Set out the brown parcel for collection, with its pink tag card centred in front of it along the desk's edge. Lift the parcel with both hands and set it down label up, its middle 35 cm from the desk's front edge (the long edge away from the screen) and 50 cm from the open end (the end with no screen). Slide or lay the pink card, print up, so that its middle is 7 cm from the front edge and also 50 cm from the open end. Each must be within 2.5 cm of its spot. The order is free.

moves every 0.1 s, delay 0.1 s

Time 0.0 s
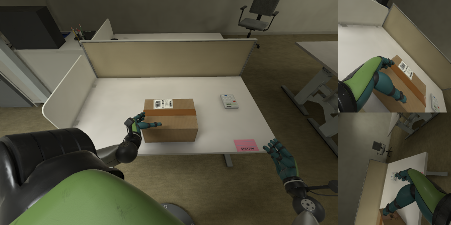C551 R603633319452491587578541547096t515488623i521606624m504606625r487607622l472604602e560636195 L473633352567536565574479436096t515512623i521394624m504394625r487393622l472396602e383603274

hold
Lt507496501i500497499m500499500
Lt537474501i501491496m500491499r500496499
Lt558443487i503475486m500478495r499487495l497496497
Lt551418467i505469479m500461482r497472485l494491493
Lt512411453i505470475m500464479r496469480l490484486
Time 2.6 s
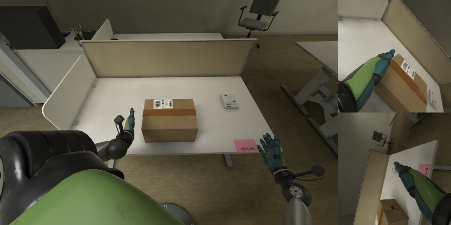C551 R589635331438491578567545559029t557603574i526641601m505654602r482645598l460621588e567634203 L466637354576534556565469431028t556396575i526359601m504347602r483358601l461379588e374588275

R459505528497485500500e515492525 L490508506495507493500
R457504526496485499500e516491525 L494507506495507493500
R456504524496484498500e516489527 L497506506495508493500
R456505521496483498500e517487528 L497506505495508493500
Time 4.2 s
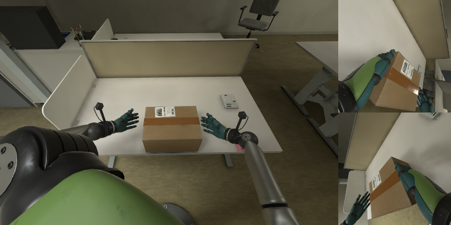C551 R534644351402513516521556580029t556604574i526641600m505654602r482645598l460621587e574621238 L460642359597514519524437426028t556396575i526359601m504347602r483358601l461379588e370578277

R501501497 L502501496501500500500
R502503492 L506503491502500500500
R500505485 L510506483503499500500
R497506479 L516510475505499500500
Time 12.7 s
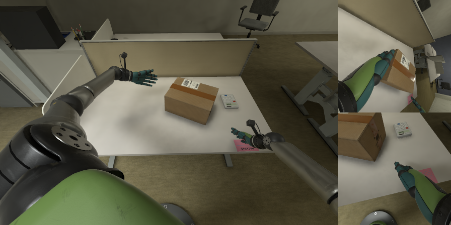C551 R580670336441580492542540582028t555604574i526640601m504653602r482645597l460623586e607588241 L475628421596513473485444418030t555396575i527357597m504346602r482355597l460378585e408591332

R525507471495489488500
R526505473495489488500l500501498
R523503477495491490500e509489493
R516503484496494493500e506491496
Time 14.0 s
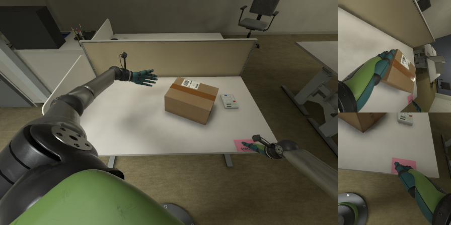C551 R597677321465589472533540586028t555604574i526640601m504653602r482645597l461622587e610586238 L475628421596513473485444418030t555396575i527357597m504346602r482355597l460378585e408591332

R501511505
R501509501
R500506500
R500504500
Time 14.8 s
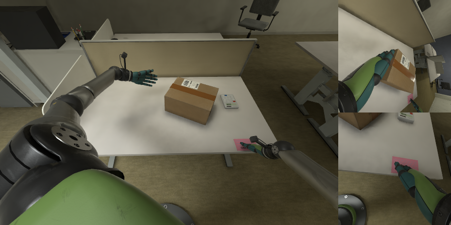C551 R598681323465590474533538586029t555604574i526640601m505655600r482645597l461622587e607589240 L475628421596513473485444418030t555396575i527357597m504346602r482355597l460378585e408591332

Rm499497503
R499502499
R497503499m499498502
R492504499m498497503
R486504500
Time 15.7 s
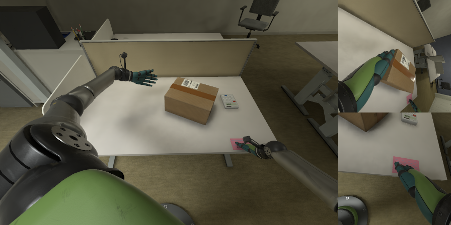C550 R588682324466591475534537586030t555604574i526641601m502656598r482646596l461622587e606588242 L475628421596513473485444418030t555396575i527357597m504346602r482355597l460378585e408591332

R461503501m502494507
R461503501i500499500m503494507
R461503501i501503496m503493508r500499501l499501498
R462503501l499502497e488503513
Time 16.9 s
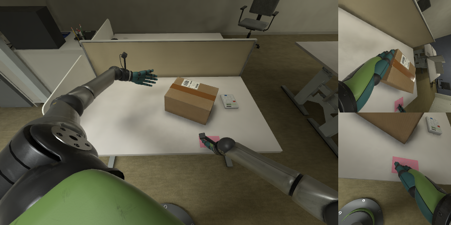C550 R542682328466591475534537586029t555604574i526640601m505655600r483645598l460623584e593592254 L475628421596513473485444418030t555396575i527357597m504346602r482355597l460378585e408591332

R466503500i500499500
R470503500i500503496m501492507
R475503499m501492508
R481503499
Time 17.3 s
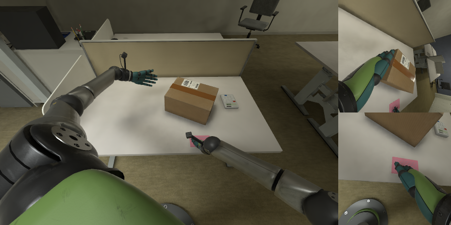C551 R528682329466591475534537586028t555604574i526639602m505653601r483645598l460623585e585595259 L475628421596513473485444418030t555396575i527357597m504346602r482355597l460378585e408591332

R487504499
R491504499
Ri500499500m500493508
Ri501503496m499493508
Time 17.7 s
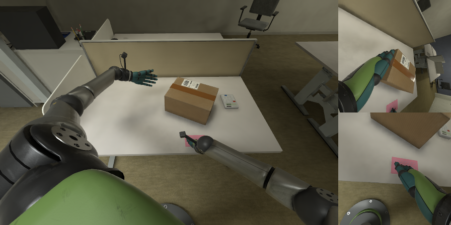C551 R523682330466591475534537587028t555604574i526641600m507653602r483645598l460623585e582596260 L475628421596513473485444418030t555396575i527357597m504346602r482355597l460378585e408591332

Rm498493508
Rm497493507
R499504497497500501500i500503496
R500502498i500499500m497494506
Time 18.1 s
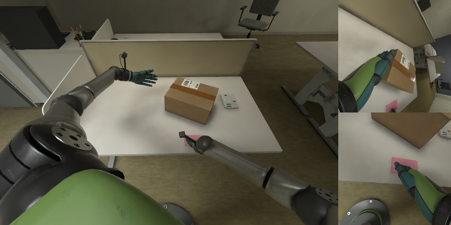C551 R523682330466591475534536587028t555604574i527641600m506652603r483645598l460623585e582596260 L475628421596513473485444418030t555396575i527357597m504346602r482355597l460378585e408591332

R500499499i500503496e500496503
R501493500m497495505e502493504
R501486501e505491503
R503479498m499501499e511489500
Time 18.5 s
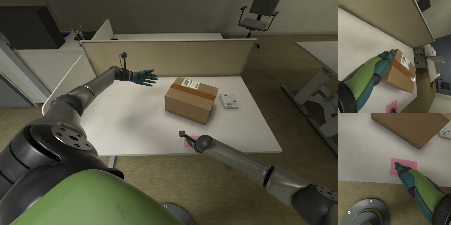C551 R523681330466590474534538586026t555604574i526640601m504649607r483645598l460623585e583594261 L475628421596513473485444418030t555396575i527357597m504346602r482355597l460378585e408591332

R506474493i500499500m501505495e517486497
R510471486i500502497m501506494e523484492
R512470480i500503496e527483488
R513471478e527483486
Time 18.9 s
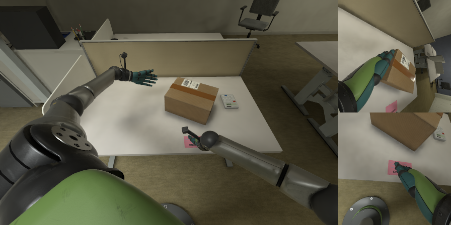C551 R526668325465590473534539586027t555604574i526639602m504652603r483645598l460623585e593587258 L475628421596513473485444418030t555396575i527357597m504346602r482355597l460378585e408591332

R513472478
R510479483
R507487489
R503494495
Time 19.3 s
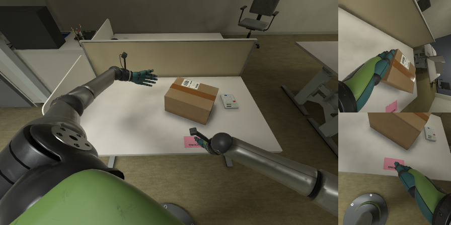C551 R531658317465590473534538586029t555604574i526640601m504653602r483645598l460623585e600582254 L475628421596513473485444418030t555396575i527357597m504346602r482355597l460378585e408591332

hold
hold
hold
hold
hold
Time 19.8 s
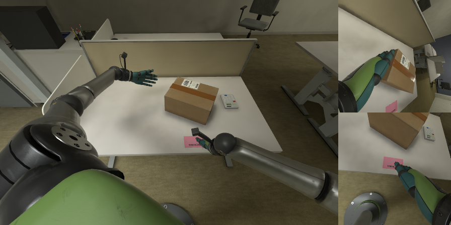C551 R531656316465590473534539586029t555604574i526641601m504653602r483645598l460623585e602581253 L475628421596513473485444418030t555396575i527357597m504346602r482355597l460378585e408591332

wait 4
Ri500499500
Ri501503496
hold
hold
hold
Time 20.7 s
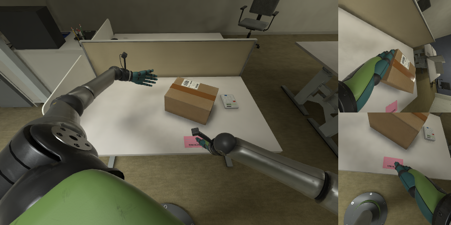C551 R531656316465590473534539586029t555604574i527641601m504653602r483645598l460623585e602581253 L475628421596513473485444418030t555396575i527357597m504346602r482355597l460378585e408591332

Ri500503496
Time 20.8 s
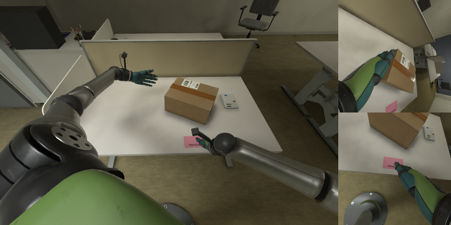C551 R531656316465590473534539586029t555604574i527641601m504653602r483645598l460623585e602581253 L475628421596513473485444418030t555396575i527357597m504346602r482355597l460378585e408591332

hold
Ri500499500
Ri500503496
hold
hold
hold
Ri500499500
Ri501503496
hold
hold
hold
Ri500503496
Ri500499500
Ri500503496
Ri500503496
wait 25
Ri500499500
Ri500503496
hold
hold
hold
hold
Ri500499500
Ri501503496
hold
hold
hold
Ri500499500
Ri500503496
hold
hold
hold
hold
Ri500499500
Ri500503496
hold
hold
hold
Ri500499500
Ri501502497
Ri501503496
hold
hold
hold
hold
hold
hold
hold
hold
hold
Ri500499500
Ri500503496
hold
hold
hold
hold
Ri500499500
Ri500503496
hold
hold
hold
hold
Ri500499500
Ri501503496
hold
hold
hold
hold
Ri500499500
Ri500503496
Ri500503496
hold
hold
hold
hold
hold
hold
hold
hold
hold
hold
hold
hold
hold
hold
hold
hold
hold
Ri500499500
Ri500503496
hold
hold
hold
hold
Ri500499500
Ri501503496
hold
hold
hold
Ri500499500
Ri500503496
hold
hold
hold
hold
Ri500499500
Ri500503496
hold
hold
hold
Ri500499500
Ri501502497
Ri501503496
done
